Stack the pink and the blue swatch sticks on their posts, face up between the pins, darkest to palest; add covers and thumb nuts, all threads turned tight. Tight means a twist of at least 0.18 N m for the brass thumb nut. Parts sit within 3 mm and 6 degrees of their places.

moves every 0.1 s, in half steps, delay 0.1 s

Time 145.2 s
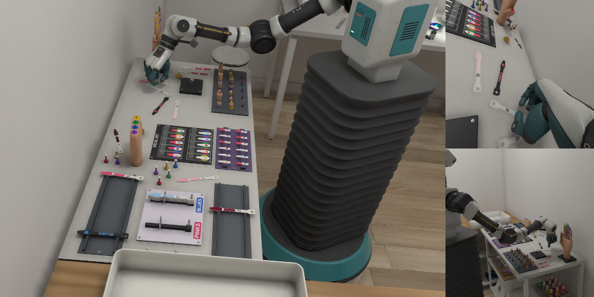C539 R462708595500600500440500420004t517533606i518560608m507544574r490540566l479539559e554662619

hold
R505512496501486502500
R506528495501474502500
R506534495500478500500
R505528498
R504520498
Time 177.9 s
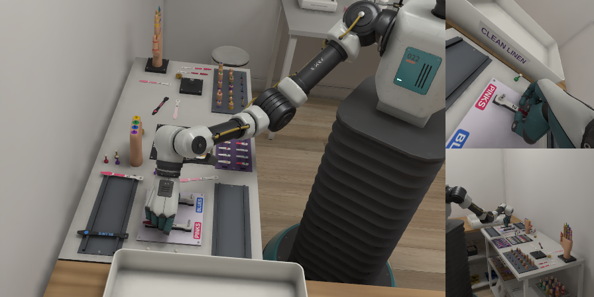C539 R488711429500600500492500400005t517532607i518561608m506543570r491540564l478540557e553660497

R501450522500516500500m500500502
R500444553500536500500m500500502
R500456583500552500500m500500502l501499501
R500472601500564500500m500500502
R500488607500568500500
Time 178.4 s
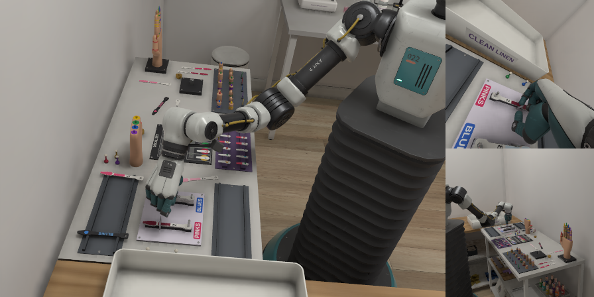C539 R487702438500600500471500404004t517533606i518562608m506543573r491540566l478540559e555667509

R499494608500570500500
R499494608500570500500
R498494611500570500500
R499494608500562500500
R499496599500548500500
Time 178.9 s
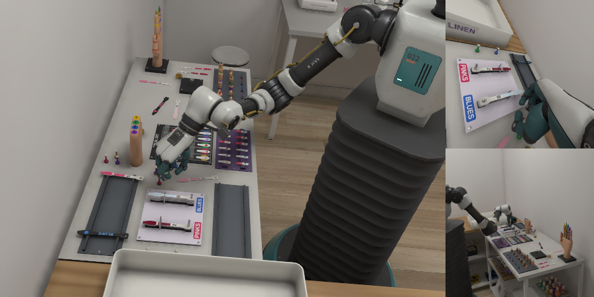C539 R487700466499600500421499439004t517533606i518562608m506543574r491540566l479539560e559672538

R499496571500530500500
R500496535
hold
hold
hold
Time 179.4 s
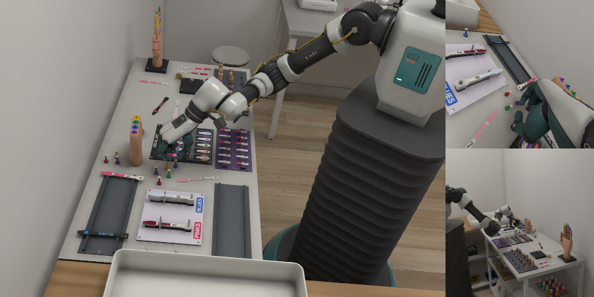C539 R486700481499600500409499459004t517533606i518562608m506543574r491540566l479539560e559666553

hold
hold
B499499496
B498497484
B496495468
